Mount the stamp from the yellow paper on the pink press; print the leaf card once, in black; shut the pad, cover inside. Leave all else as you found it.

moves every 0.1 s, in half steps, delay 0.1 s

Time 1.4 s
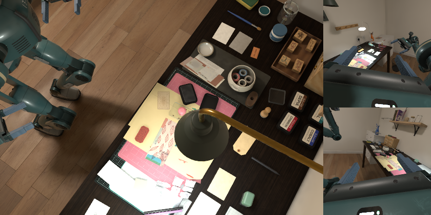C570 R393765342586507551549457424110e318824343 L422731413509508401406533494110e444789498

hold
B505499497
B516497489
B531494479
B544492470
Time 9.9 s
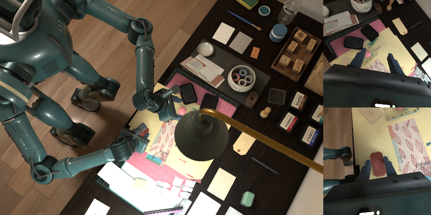C570 R487823344528579554589500454037e400802301 L526794357563576514521500402062e485764423

R502428494506502502500 L498510506e506494512
R502422484515510504500 L498512509e507492511
R501436473525516507500 L498510509e506496512
R502446466531518509500e497494495 L495510506e505496509
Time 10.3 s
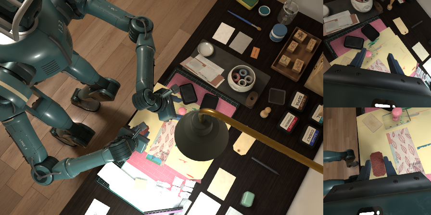C570 R487812343529577557587504451037e402799299 L526796359563576514521500402062e486764425

R503450464533518510500 L495510506e505492509
R503456467533518510500 L498510506e504496508
R504454465531518509500 L499510507e504496508
R503456467531518509500 L497510508e505490509
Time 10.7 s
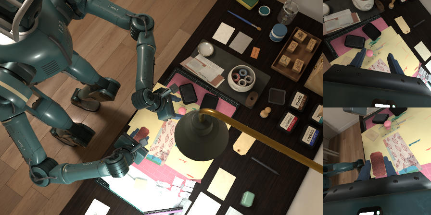C570 R487802336531566568580520444037e401798298 L525798360563576514521500402062e487763427

R503458470530518511500 L497512508e505490509
R507456472530518511500 L498510506e504494508
R510454477531518509500 L499508507e504494508
R512460481531518509500 L497512508
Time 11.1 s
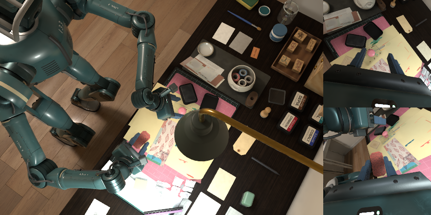C570 R488791329537550578569542440037e401797297 L524800361563576514521500402062e488761429

R514462486531518509500 L497512508
R517462491531518509500 L498508506
R519466495531518509500 L502508504
R521466499531518509500 L505510504
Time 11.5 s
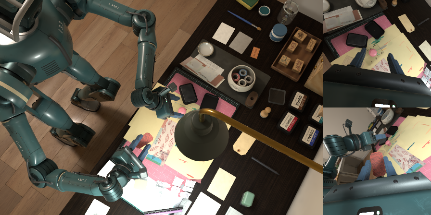C570 R491783325545534582557560444037e401798297 L524803363563576514521500402062e488761430

R522466502531518509500 L505510504
R525468507531518509500 L502510504
R527470511530518511500 L502510504
R530472513530520511500 L502510504
